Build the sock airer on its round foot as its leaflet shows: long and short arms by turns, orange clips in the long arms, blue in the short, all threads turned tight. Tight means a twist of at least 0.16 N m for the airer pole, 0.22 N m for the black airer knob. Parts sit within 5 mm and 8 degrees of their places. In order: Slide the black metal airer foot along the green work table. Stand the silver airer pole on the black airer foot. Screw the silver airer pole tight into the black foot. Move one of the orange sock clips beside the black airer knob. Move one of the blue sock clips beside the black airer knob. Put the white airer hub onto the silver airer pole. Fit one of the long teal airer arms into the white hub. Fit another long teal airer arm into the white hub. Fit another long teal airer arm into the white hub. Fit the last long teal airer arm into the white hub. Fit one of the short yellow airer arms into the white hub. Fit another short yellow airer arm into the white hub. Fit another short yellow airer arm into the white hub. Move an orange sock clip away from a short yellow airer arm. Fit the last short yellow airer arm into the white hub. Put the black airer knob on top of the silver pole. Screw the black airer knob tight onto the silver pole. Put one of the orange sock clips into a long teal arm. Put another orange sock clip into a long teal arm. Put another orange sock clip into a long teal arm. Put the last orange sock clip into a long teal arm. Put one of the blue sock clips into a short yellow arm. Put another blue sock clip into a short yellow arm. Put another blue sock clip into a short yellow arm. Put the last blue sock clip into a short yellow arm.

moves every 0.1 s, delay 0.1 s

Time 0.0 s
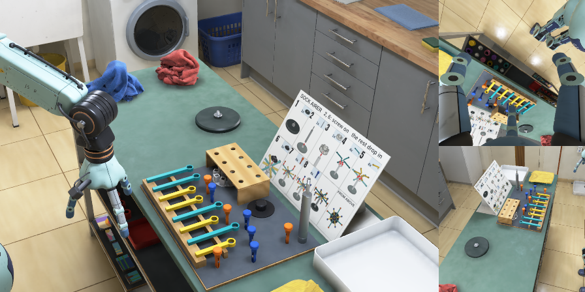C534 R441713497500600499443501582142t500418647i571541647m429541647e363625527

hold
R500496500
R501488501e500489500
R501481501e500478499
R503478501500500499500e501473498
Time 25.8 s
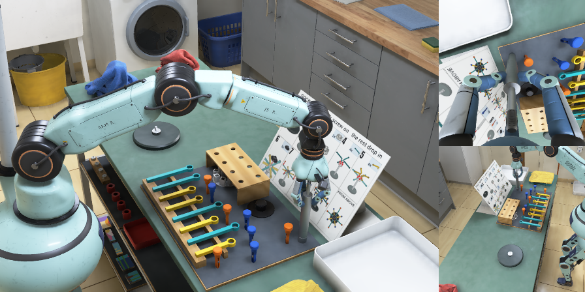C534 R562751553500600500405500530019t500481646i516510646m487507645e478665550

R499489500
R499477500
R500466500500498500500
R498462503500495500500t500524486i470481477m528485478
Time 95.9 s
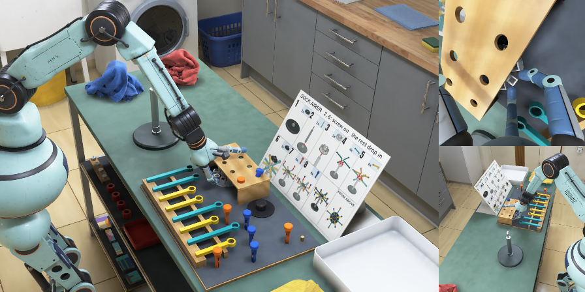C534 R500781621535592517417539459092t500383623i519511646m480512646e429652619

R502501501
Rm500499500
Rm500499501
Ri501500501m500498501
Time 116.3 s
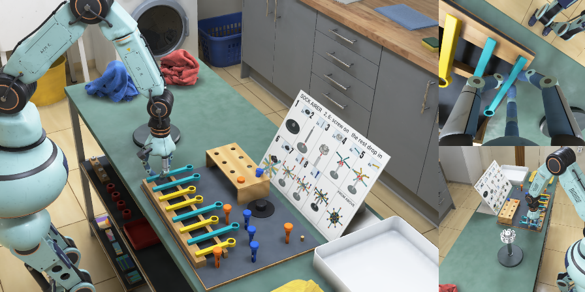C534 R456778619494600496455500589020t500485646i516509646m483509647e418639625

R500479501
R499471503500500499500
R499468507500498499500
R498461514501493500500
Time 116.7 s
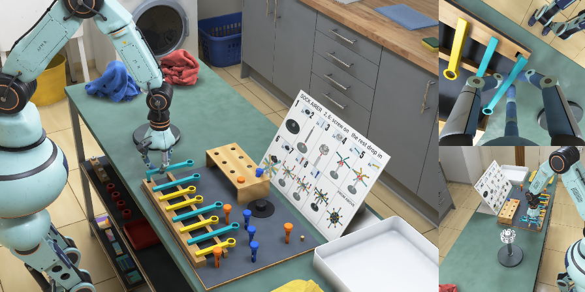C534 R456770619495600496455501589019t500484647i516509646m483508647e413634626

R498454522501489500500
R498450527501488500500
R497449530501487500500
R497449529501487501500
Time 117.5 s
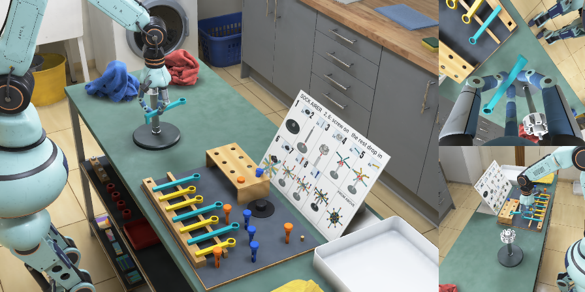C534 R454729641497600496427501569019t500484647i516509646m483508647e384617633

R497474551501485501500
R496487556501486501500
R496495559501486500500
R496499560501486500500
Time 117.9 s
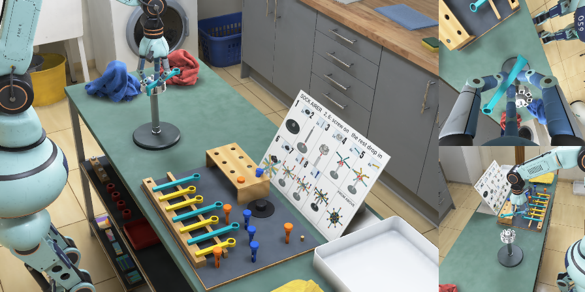C534 R452716662498600496414500551019t500484647i516509646m483508647e380616637

R495501561501487500500
R495502561502487500500
R496502559502487500500
R496504554501487500500
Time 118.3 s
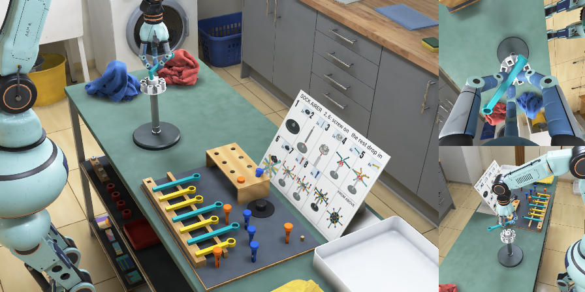C534 R450716689499600496405500533019t500484647i516509646m483508647e384619646

R497508546501489500500
R498516529501494500500
R499520512
R500514503
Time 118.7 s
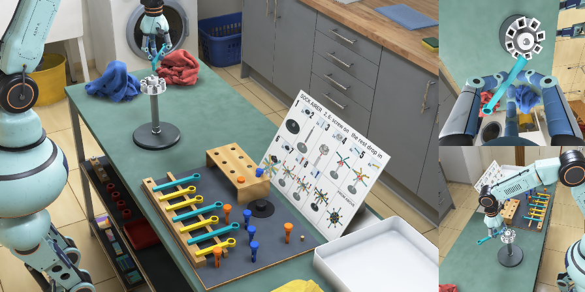C534 R448720708500600496402500518019t500484647i516509646m483508647e389624656

hold
hold
hold
hold
R500501499501498499500
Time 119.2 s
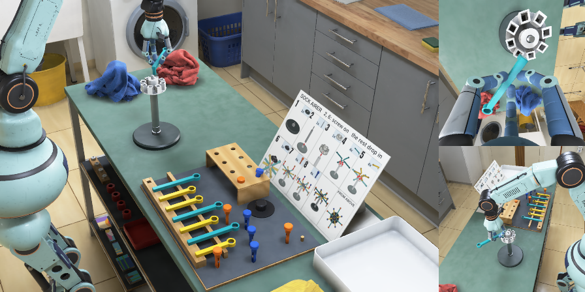C534 R448723708500600497402500518019t500484647i516509646m483508647e390625657

R500502499502497498500
R500503499503497498500
R500503500503497498500
R500504500
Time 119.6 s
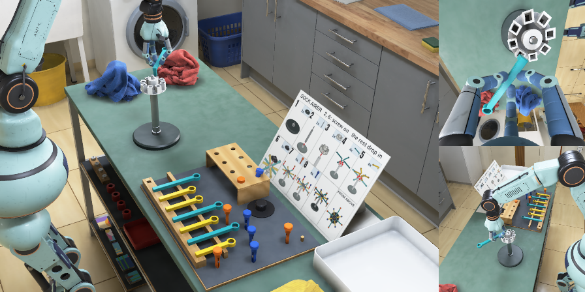C534 R449724708502600500401502514019t500484647i516509646m483508647e389624656

R500506500500499500500
R500507500
R500506500
R500504500
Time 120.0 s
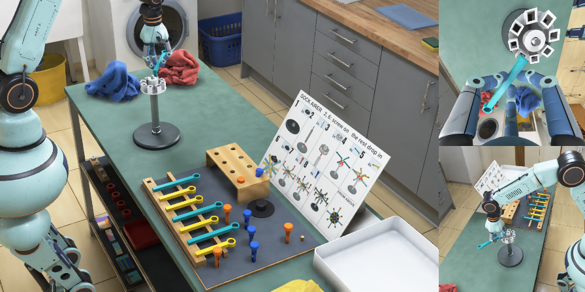C534 R449726708503600501401502512019t500484647i516509646m483508647e389625656

Ri502501501m501503499
Ri502501502m502505499
R500500500m502505499
Ri500497501m502501499
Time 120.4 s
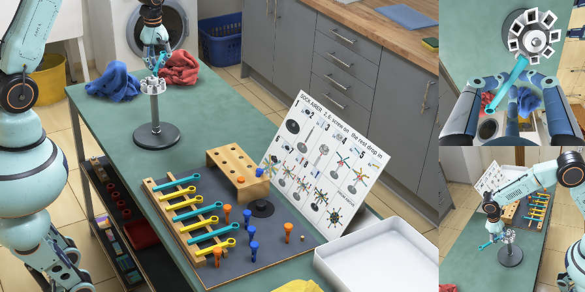C534 R449727708502600501401502512021t500487645i517512647m484513647e389625656

R500501500i499494500m501496499
R500505500499500500500i498491498m501492499
R500509500498500501500
R500510500498500501500i499497498m500496500
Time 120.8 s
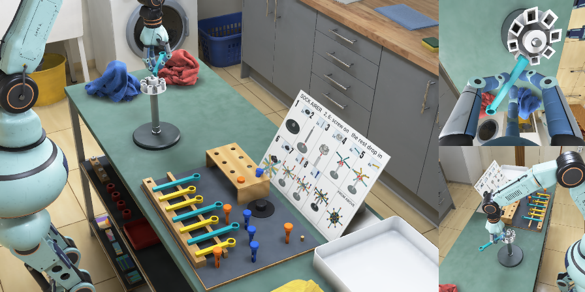C534 R448729708502600499401502512020t500487645i517511648m483512647e390625657

R500508500499500500500i500497498m500494500
Rm500493500
R500501499i500494498m501492499
Ri500492498m502491498
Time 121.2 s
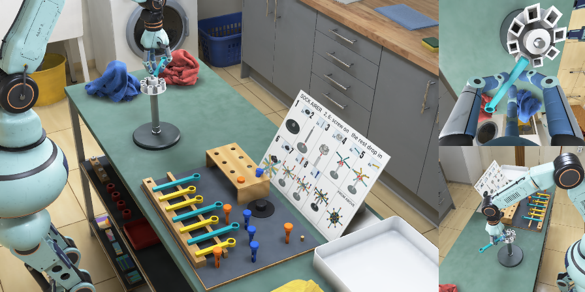C534 R448731708502600498401502513020t500486646i517511647m483511648e391626658

Ri499492498m502492497
Rt500505498i499495499m502495498
Rt500502499i500499500m500499500
R500500500t500500499i501502500m498502500
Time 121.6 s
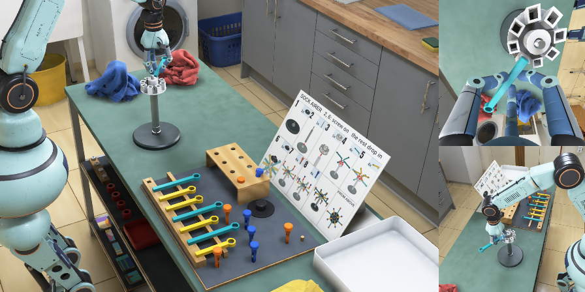C534 R448731708502600498401502512020t500485646i517510646m483509647e391626658

Rt500498499i503503500m497503500
R500498500t500496500i505503500m495503500
R500487500t500497500
R500477496500501501500t500496500i501500500m498501500
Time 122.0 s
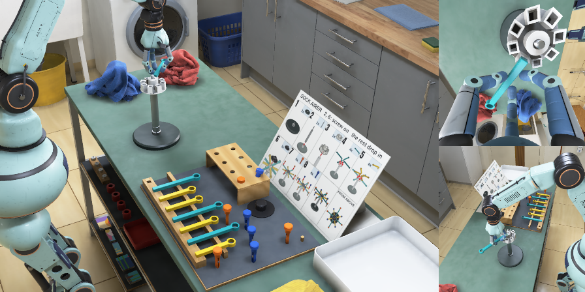C534 R449730708502600498401502512028t500482646i520513646m480512647e391626658

R502475481500505501500t500497500i499498500m500499499
R505478465500509501500t500497500m501499499
R506487451500512501500t500498501
R507497444499514501500m501500500
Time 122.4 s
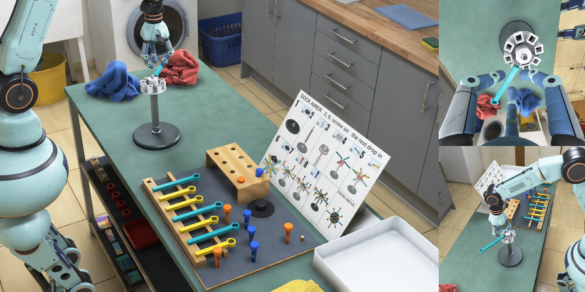C534 R450720697500600498402501522030t500478646i520512646m479512647e387622652

R507503441499515501500
R508507440499515501500
R508513442499515501500
R507521445499515500500
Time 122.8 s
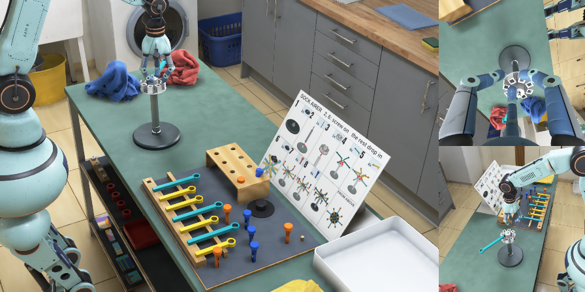C534 R453722672499600499410499543030t500477647i520512646m480512647e384619642

R507529447498515500500
R507533449498515501500
R507536451498515501500
R506536452498514500500
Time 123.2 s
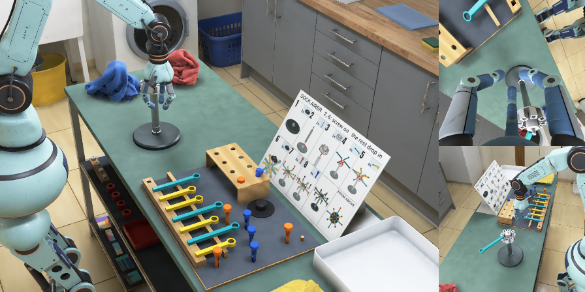C534 R456735649497600498422499563030t500477647i520512646m480512647e389620636

R506536451498514500500
R506536451499515500500
R506537451499515500500
R507536452498514500500
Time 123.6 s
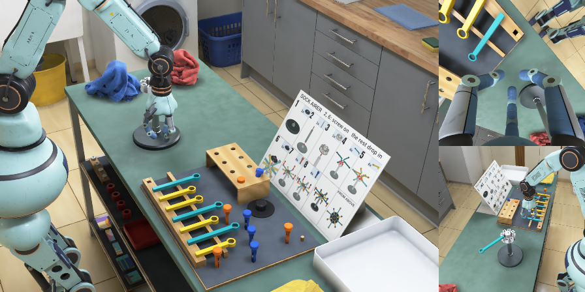C534 R458751627495600498438498578030t500477647i520512646m480512647e399624630

R507537455498514500500
R505538460498513500500
R504533474498508500500
R502526488
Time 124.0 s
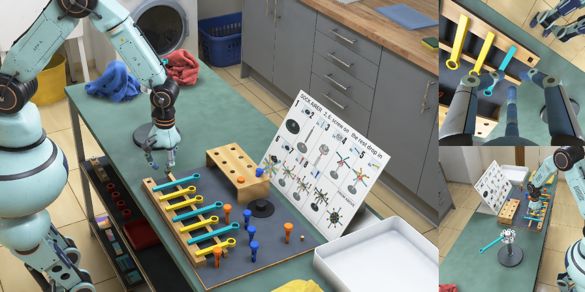C534 R460767609494600497454499589030t500477647i520512646m480512647e412633621

R500515497499501500500
hold
R500500500
hold
hold
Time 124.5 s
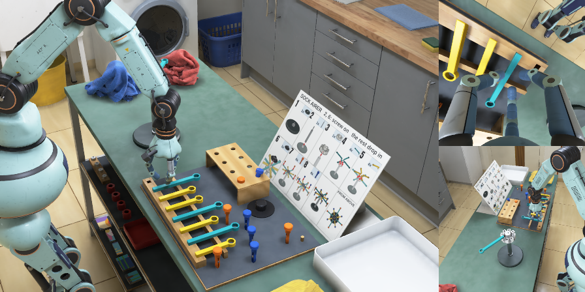C534 R461772607494600497456500590030t500477647i520512646m480512647e417638619

R502506500500499500500
R503511499
R502513499500499500500
R501511500
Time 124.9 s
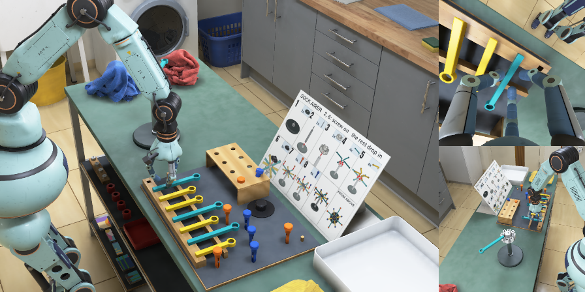C534 R461775607493600497455500589030t500477647i520512646m480512647e418639619

R500509500
R500506500
hold
hold
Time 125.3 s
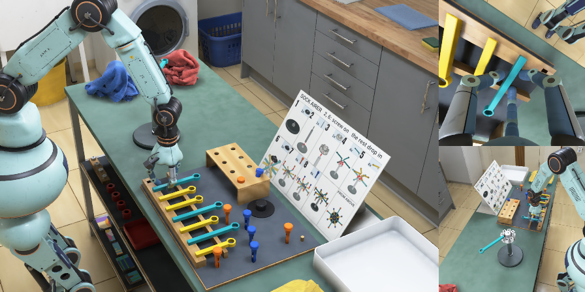C534 R462778607494600497454500589030t500477647i520512646m480512647e421642619

hold
Rt500506500i497498500m504498500
Rt500509498
Rt500510497m503498500
Rt500510496
Rt500509497i498498500m501498500
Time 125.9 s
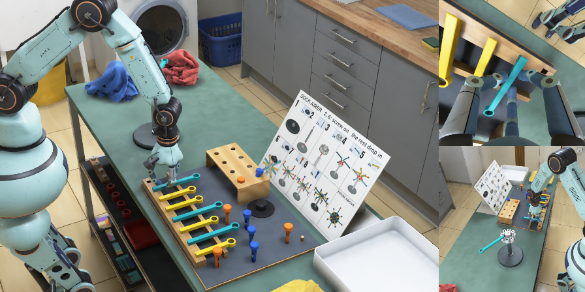C534 R462778607494600497454500589022t500484646i517511646m483511647e421642619

Ri498496500m502496499
Ri497495500m502494499
Ri497493499m502492498
Ri497492498m503491497
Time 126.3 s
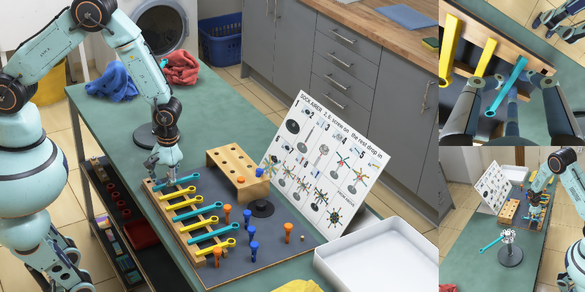C534 R462778607494600497454500589020t500486646i517511648m483511647e421642619

Ri497491497m503490497
hold
hold
R500490500
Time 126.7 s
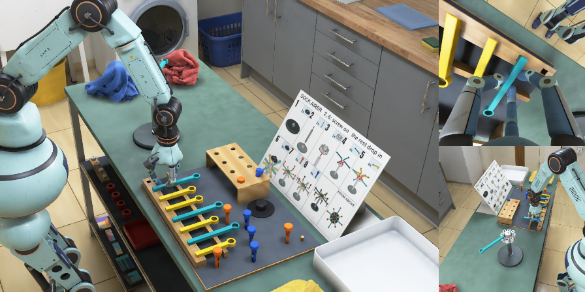C534 R462778607494600497454500589020t500485647i517509647m483509647e421642619

R500479501500501499500
R498472504500504499500
R496469508500509499500
R494466516499524499500
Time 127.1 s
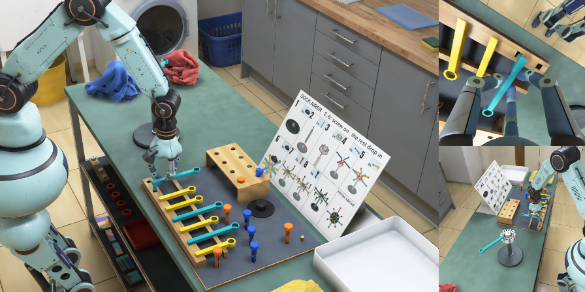C534 R461771608495600497457501590020t500484647i517509647m483508647e416637620

R491463524499539498500
R489462529499546498500
R488461531499548499500
R488460532499550499500
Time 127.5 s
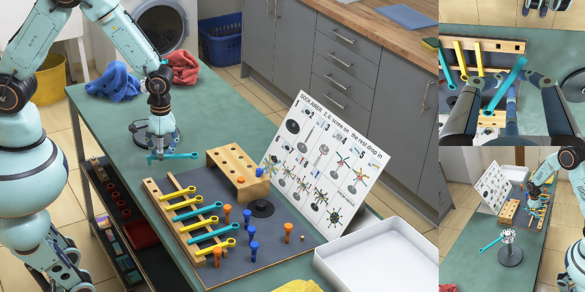C534 R458755617497600497507503600020t500484647i517509647m483508647e403626625

R488460532499550499500
R487460532499550499500
R488461532500549499500
R488461533500550499500
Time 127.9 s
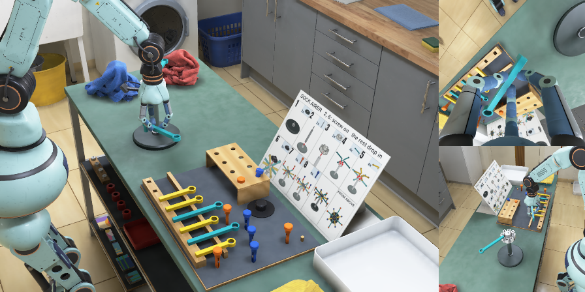C534 R452737631498600497573504568020t500484647i517509647m483508647e387618630

R487464533500550499500
R486469535500550499500
R485475539501550499500
R484483543501550499500
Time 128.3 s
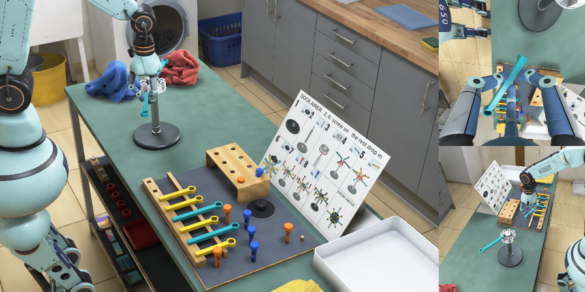C534 R447722645499600497600501499020t500484647i517509647m483508647e374614632

R483490545501550499500
R482496548501551499500
R482499549501550499500
R482500549501549499500
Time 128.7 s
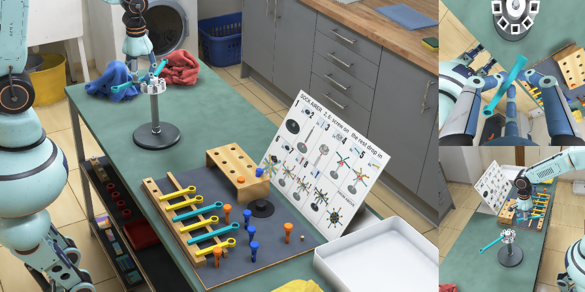C534 R439716665501600498571498430020t500484647i517509647m483508647e369613634

R482501549502549499500
R483504545502547499500
R485507538502541500500
R490514525502526500500
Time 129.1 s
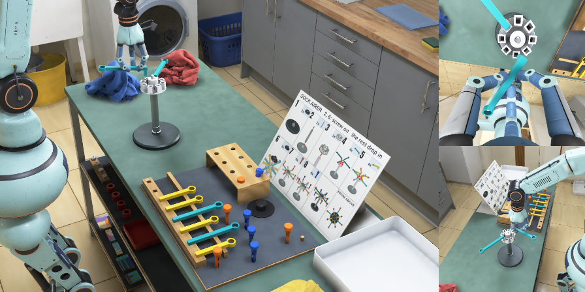C534 R431717685502600498507498400020t500484647i517509647m483508647e370614638

R496519511
R499514503
R500505501501500499500
hold
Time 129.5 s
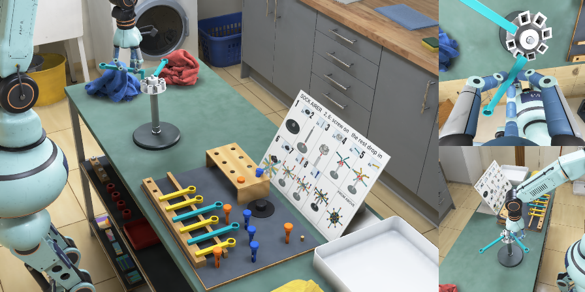C534 R429723692502600499484500401020t500484647i517509647m483508647e373615642

R500499500500500500500
hold
hold
hold
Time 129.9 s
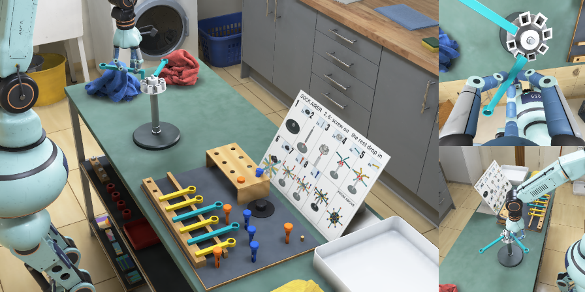C534 R429723692503600500483500401020t500484647i517509647m483508647e372615642

R499501499500499500500
R499502499500498500500
R499502499499497499500
R499502499499497499500
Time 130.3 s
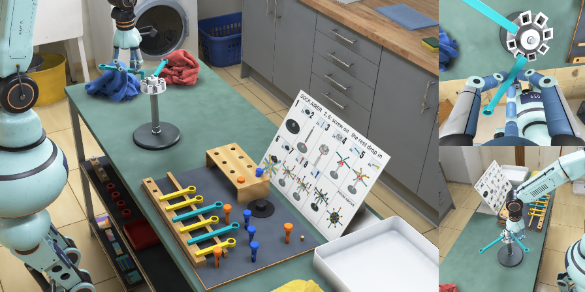C534 R428723692503600499485500401020t500484647i517509647m483508647e372615642

R499504500
R500506500
R500507500
R500506500
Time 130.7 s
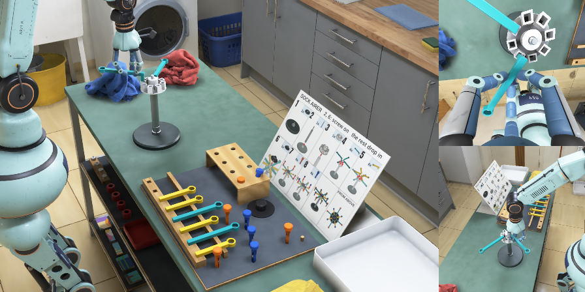C534 R428725692504600499488499401020t500484647i517509647m483508647e373615642

R500504500
hold
hold
hold
R500504501500499499500
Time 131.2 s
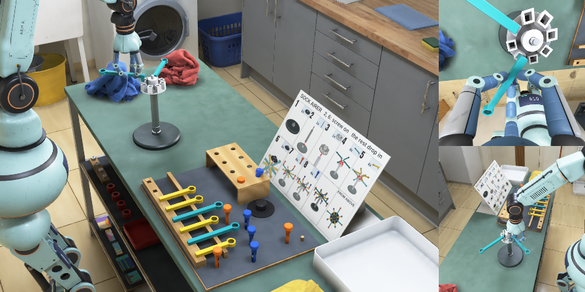C534 R428727692504600499488499401020t500484647i517509647m483508647e373615643

R500508501500499497500
R500509501
R500507500
R500505500
